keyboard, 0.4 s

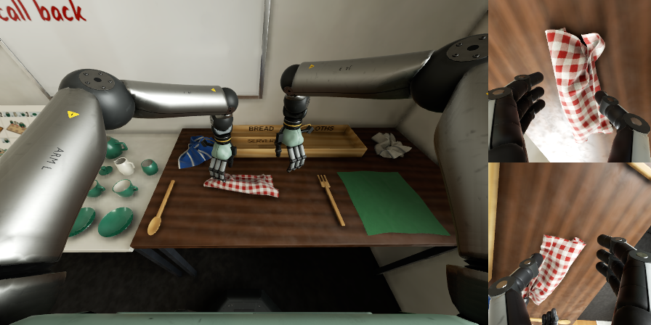R 166 460 458, 2 99 -13, 46 -12 -88, 79, tips 0 -49 145, 23 48 147, 0 48 146, -23 48 147. L -82 520 453, -3 99 -13, 43 13 89, 75, tips 0 47 145, 23 -45 147, 0 -46 147, -23 -45 147. Base. Head 0 46. Camera 613, 0 72 69, 100 0 0

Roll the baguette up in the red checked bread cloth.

R> d9 r9 s16 k2 e13 l1 L> d16 f4 s17 k2 q13 j1
